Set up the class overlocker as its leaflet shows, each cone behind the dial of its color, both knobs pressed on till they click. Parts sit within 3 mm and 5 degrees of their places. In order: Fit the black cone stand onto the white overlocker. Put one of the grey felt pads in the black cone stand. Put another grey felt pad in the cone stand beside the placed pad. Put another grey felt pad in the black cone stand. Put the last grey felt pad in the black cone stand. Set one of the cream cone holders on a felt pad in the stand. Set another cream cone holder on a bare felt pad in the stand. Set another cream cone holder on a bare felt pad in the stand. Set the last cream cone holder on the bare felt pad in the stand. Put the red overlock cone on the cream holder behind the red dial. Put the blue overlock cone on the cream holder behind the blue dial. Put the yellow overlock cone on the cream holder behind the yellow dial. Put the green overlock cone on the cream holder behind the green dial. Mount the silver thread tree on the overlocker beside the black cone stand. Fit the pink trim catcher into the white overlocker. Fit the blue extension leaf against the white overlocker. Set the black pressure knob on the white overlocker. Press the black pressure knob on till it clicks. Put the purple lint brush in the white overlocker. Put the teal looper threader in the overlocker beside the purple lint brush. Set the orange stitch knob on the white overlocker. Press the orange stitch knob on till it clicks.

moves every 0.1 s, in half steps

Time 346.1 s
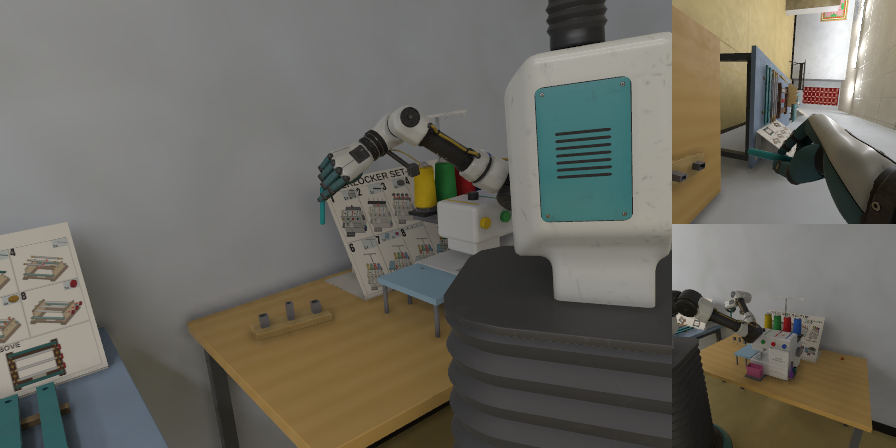C514 R489553527426564520467491406001t515535625i516558626m507544567r490542559l478541554e597562524

R527408492500472500500
R514436497501478499500
R504468498501488499500
hold
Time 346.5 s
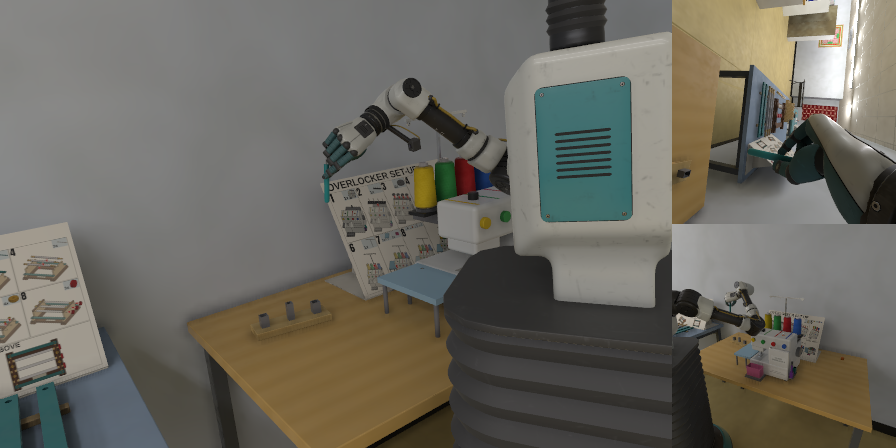C514 R491543527425565512479492403001t515535625i516558626m507544567r490542559l478541554e596553530

R499494499500498500500
hold
hold
hold
B499499500
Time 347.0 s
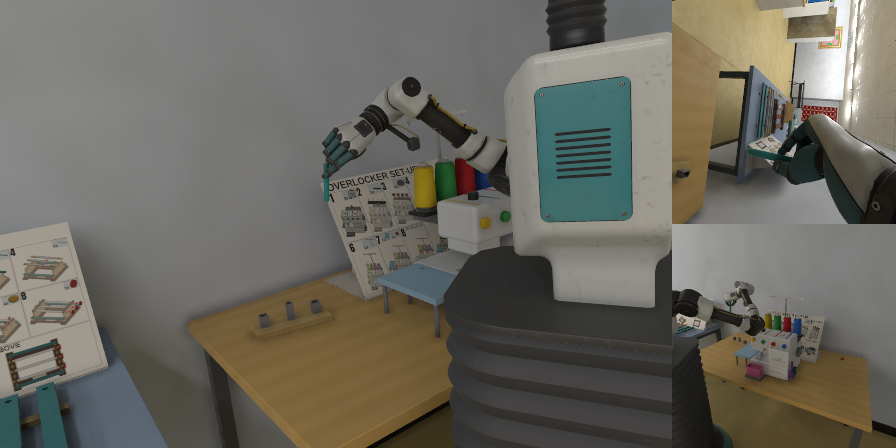C514 R491543527424565511479492402001t515535625i516558626m507544567r490542559l478541554e595553530

B498497501
B496494502
B494492502
B492490502
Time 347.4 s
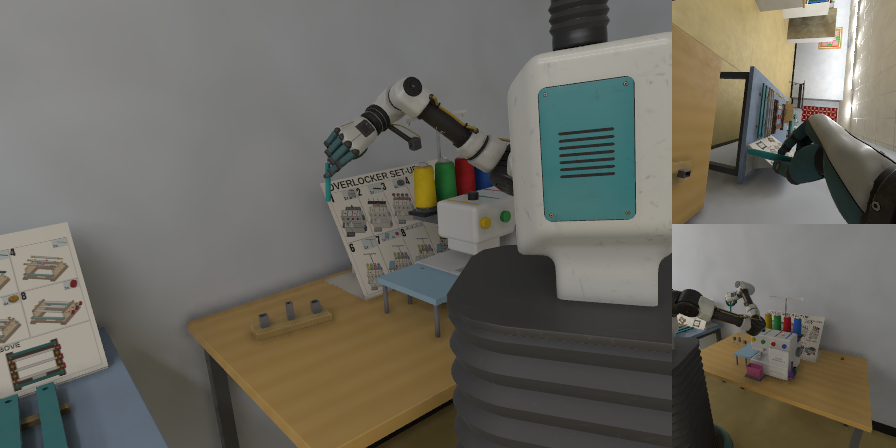C514 R493543528424565511480492402001t515535625i516558626m507544567r490542559l478541554e597553531

B490488503
R501496496 B489486504
B487484504
B486481505
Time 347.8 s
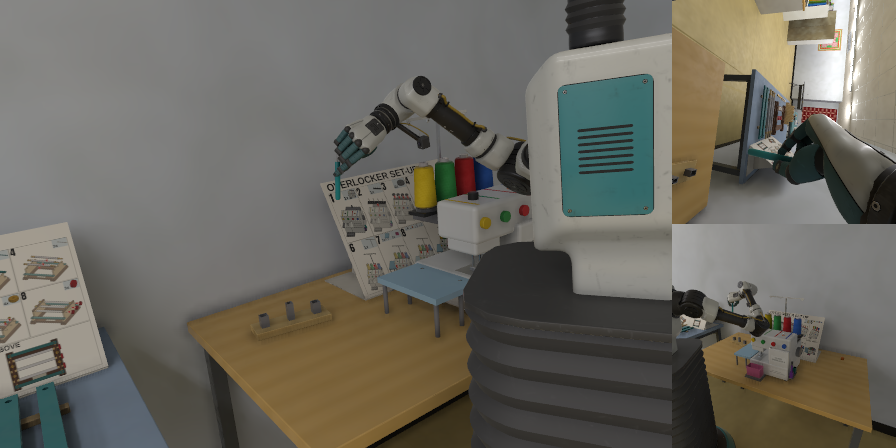C514 R498543530424565510481492402001t515535625i516558626m507544567r490542559l478541554e603553534

B484479505
B483477506
B481476506
B480474507
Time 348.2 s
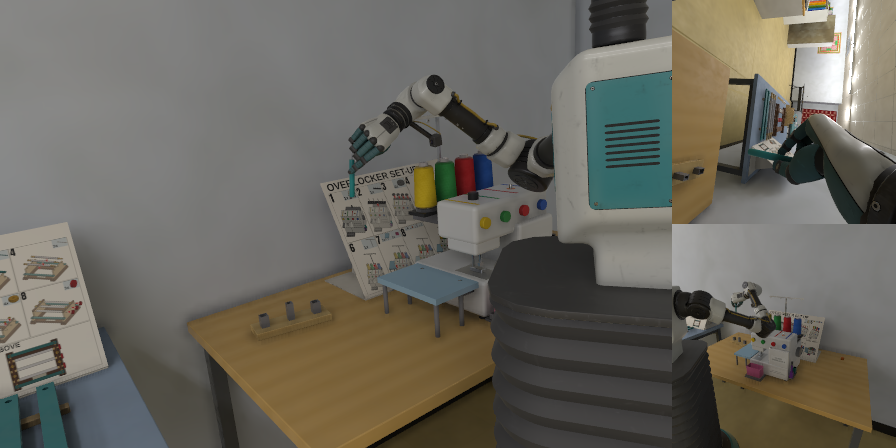C514 R507543534424565509482492402001t515535625i516558626m507544567r490542559l478541554e611553540

B479472507
B478470508
B476469508
B475467508
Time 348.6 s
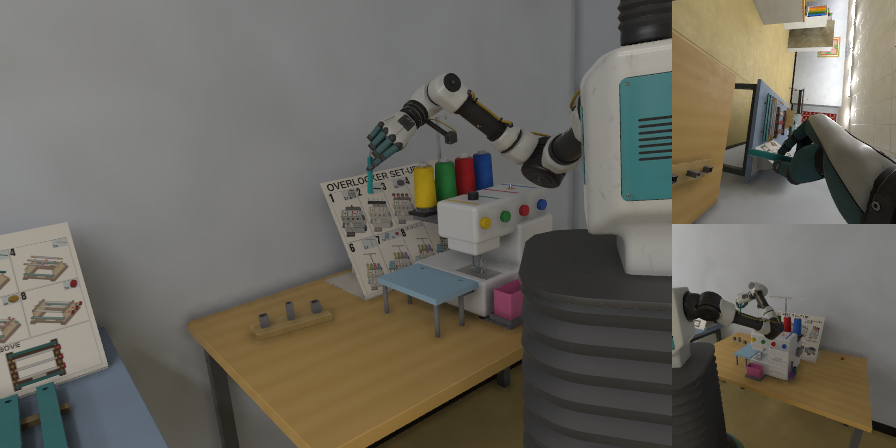C514 R518543539424565507484492402001t515535625i516558626m507544567r490542559l478541554e622553547

B474467508
B473465509
B472464510
B472462510
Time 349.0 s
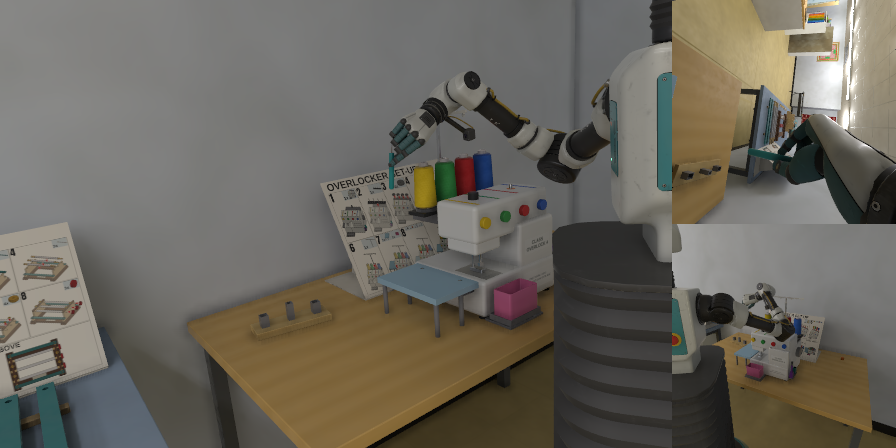C514 R531543545424565505487492401001t515535625i516558626m507544567r490542559l478541554e635553556

B471462510
B470461510
B470460510
B470460510
